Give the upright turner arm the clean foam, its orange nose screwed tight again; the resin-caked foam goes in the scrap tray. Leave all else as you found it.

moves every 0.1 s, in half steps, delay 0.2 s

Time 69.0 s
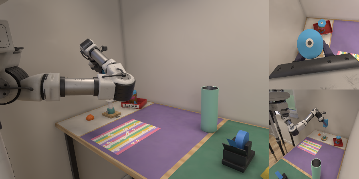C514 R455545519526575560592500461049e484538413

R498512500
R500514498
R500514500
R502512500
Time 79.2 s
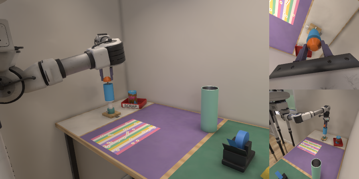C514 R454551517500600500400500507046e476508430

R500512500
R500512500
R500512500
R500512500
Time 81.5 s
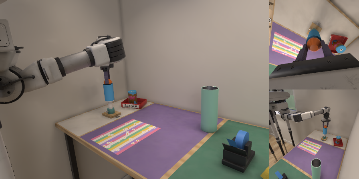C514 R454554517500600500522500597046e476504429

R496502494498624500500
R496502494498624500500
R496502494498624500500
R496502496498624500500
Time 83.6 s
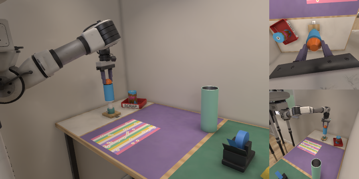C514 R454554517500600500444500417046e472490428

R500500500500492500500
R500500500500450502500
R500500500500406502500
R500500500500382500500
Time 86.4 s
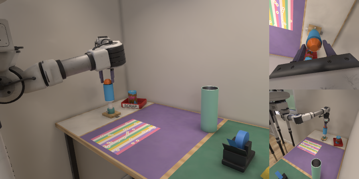C514 R453554517500600500401500512058e477510430

R500500500500500500500
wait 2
R500500500500500500460
R500500500500500500460
R500500500500500500460
R500500500500500500460
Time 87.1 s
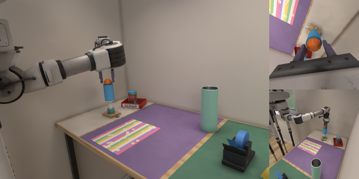C514 R453554516500600500400500506058e477510430

R498500500500500500490
R498500500500500500490
R498500500500508500490
R498500500500548500500
R498500500500594500500e500500500
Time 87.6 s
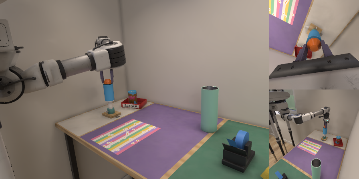C514 R454554516500600500400500507046e477510430

R498500500500620500500
R498500500500624500500
R500500500500624500500
R500500500500624500500
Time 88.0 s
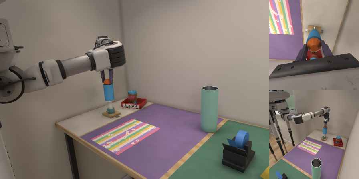C514 R454554516500600500424500565046e477509430

R500500500500624500500
R500500500500624500500
R500500498500624500500
R500500498500624500500
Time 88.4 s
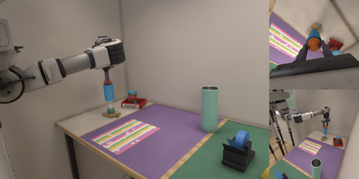C514 R453554517500600500501500600046e476506430

R500500498500624498500
R500500498500624500500
R500500498500624500500
R500500496498624500500e498490498
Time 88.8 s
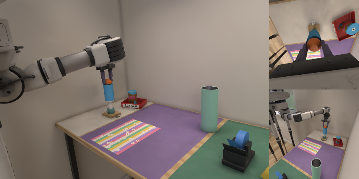C514 R454554517500600500577500563046e476503429

R498500496498624500500
R498500496498624500500
R498500496498624500500
R498500496498624500500
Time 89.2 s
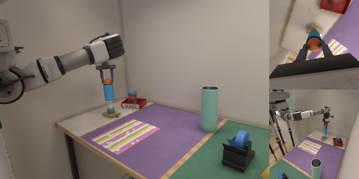C514 R454555517500600501598500481046e476501429

R498500496498624500500
R496500496498624500500
R496500496498624500500
R496500496498624500500
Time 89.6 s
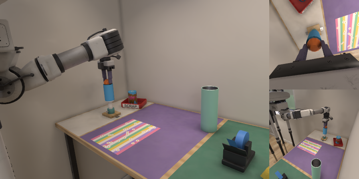C514 R454555517500600501549500413046e474496428

R496502496498624502500
R496502498498616502500
R496502498498574500500
R496500498500530500500
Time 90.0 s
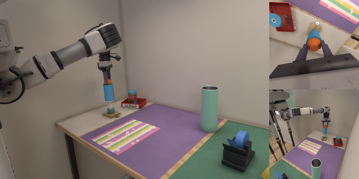C514 R454555517500600500465500407046e472491428

hold
hold
R500500500500500500500
hold
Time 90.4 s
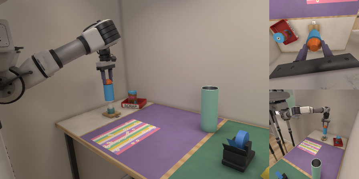C514 R454555517501600500444500417046e472490428

hold
hold
R498500500500500500512
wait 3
R502500500500496500500
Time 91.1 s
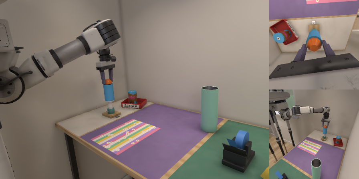C514 R454555517501600500444501417058e472490428

R500500500500458502500
R498500498498412502500
R498502498498384500500
R498500500500378500500
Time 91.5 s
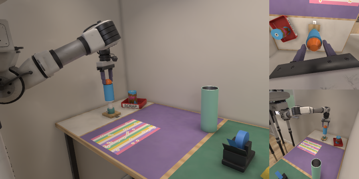C514 R454555516500600500470500405058e473492428

R500500500502376500500
R500500502502376500500
R500502500500376500500
R500500500500376500500
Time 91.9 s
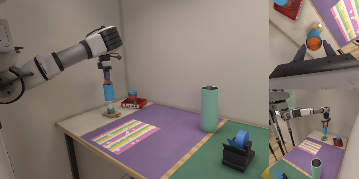C514 R454555516500600500553500415058e474497428

R500500500500376500500
R500498500500376500500
R498500500500376500500
R500500500500376500500
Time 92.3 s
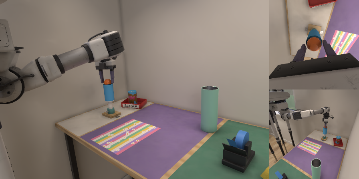C514 R453555516500600500599500486058e475500429

R500500500500376500500
R500500500500376500500
R500500500500376500500
R500500500500376500500
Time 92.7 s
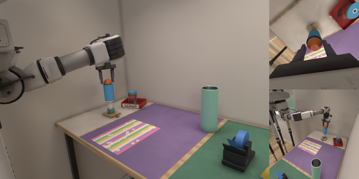C514 R453555516500600500574500567058e476504429

R500500500500376500500
R500500500500376500500
R500500500500376500500
R500500500498376500500
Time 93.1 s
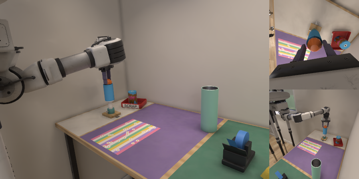C514 R453555516500600500497500600058e477507429

R500500502500376500500
R500500502500376500500
R500500500500376500500
R500500498500380500500
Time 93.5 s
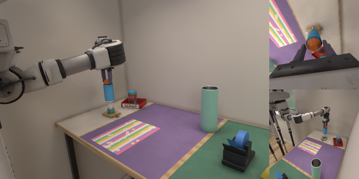C514 R453555517500600500421500562058e477509430

R500500500500416500500
R500500500500462500500
hold
hold
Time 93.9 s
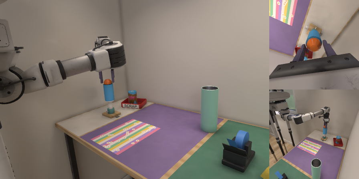C514 R453555517500600500400500507058e477510430

R500500500500500500460
R500500500500500500460
R500500500500500500460
hold
R498500500500500500490
R498500500500500500490
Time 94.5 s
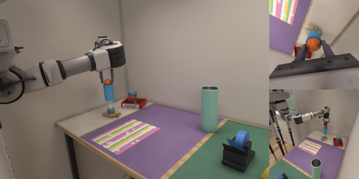C514 R454555517500600500400500506046e477510430

R498500500500504500490
R498500500500540500500
R498500500500586500500
R498502500500616500500e500500500
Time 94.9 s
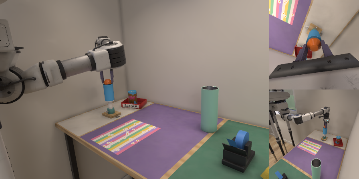C514 R454555517500600500401500516046e477510430

R498502500500622500500
R498502500500624500500
R498502500500624500500
R498502500500624500500
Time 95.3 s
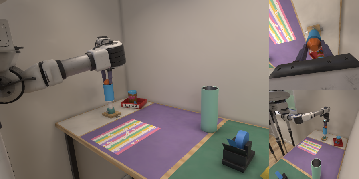C514 R454555517500600500445500584046e477509430

R500502498500624500500
R500502498500624500500
R500502498500624500500
R498502498500624500500
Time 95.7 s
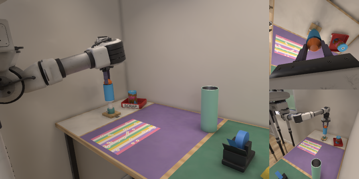C514 R454555517500600500529500596046e476506429

R498502498500624500500
R498502498500624500500
R498502498500624500500
R498502498500624500500
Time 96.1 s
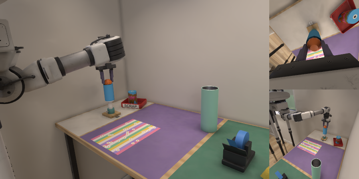C514 R454555517500600500592500539046e476503429

R498502496500624500500
R498502496498624500500
R498502496498624500500
R498502496498624500500
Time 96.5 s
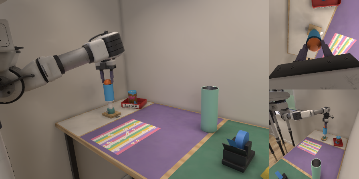C514 R454555517500600501589500455046e475499428

R498502496498624500500
R496502498498624500500
R496502498498624500500
R496502498498624500500e492482501
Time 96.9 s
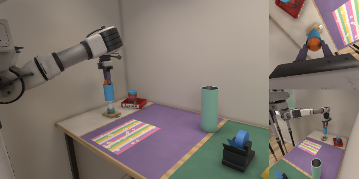C514 R454555517500600500523500403046e474495428

R496502498498620500500
R496502498500586500500
hold
R496502498500508502500
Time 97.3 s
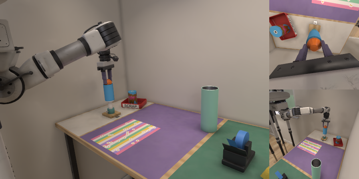C514 R454555517501600500447500415046e472491428

hold
R500500500500500500500
hold
hold
hold
R500500500500500500512
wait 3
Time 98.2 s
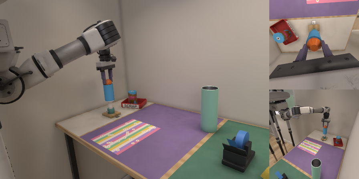C514 R454555517500600500444500417046e472490428

hold
hold
R500500500500498500500
R498500500500468500500
R498502498500422502500
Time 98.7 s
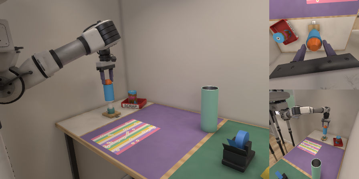C514 R454555517500600500444500417058e472490428

R498502498498390502500
R500502500500378500500
R498500500500376500500
R500500500502376500500
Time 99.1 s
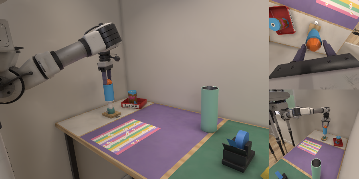C514 R454555516500600500496499400058e474495428

R500500500500376500500
R500500500500376500500
R498500500500376500500
R500500500500376500500
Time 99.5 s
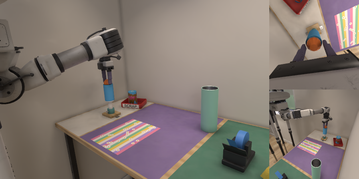C514 R454555516500600500574500433058e475499429

R500500500500376500500
R500500502500376500500
R500500502500376500500
R500500500500376502500
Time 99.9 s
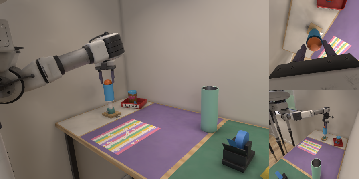C514 R453555516500600500599500514058e476502429

R500500500500376502500
R502500500500376500500
R500500500500376500500
R500500500500376500500
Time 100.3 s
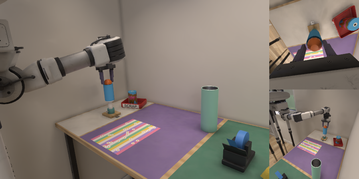C514 R453555517500600500553500585058e476506429

R500500500500376500500
R500500500500376500500
R500500500500376500500
R500500500500376500500
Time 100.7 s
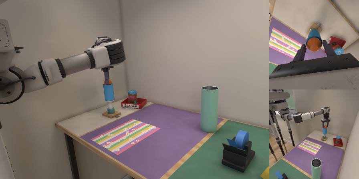C514 R454555517500600500469500595058e477508430

R500500500500376500500
R500500500500376500500
R500500500500406500500
R500500500500454500500
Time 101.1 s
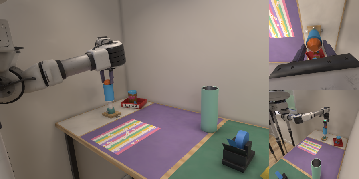C514 R454555517500600500407500537058e477510430

R500500500500488500500
hold
R500500500500500500460
R500500500500500500460
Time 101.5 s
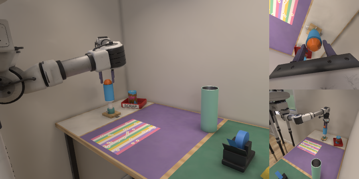C514 R453555517500600500400500506058e477510430

R500500500500500500460
hold
R498500500500500500460
R498500500500500500490
R498500500500502500490
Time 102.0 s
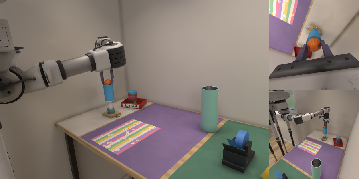C514 R454555517500600500400500506046e477510430

R498500500500530500490
R498500500500576500500
R498500500500612500500e500496498
R498500500500624500500
R498500500500624500500
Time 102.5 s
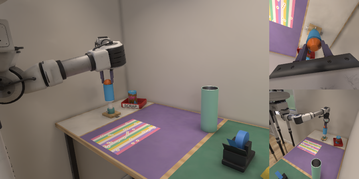C514 R454555517500600500408500539046e477509430

R498500500500624500500
R498500500500624500500
R500500498500624500500
R500500498500624500500
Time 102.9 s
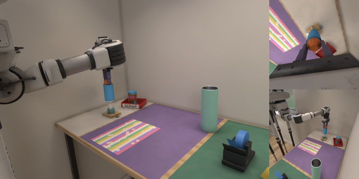C514 R454555517500600500471500596046e476507430

R498500498500624500500
R498500498500624500500
R498500498500624500500e500494498
R498502498500624500500
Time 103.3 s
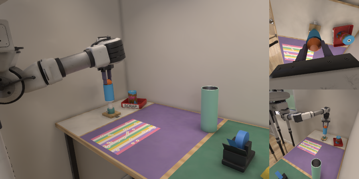C514 R454555517500600500555500584046e476504429

R498502498500624500500
R498502498500624500500
R498502496500624500500
R498502496500624500500
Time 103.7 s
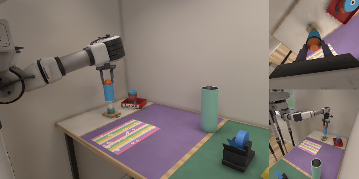C514 R454555517500600500599500512046e476502429

R498502496498624500500
R498502496498624500500
R496502496498624500500
R496502496498624500500
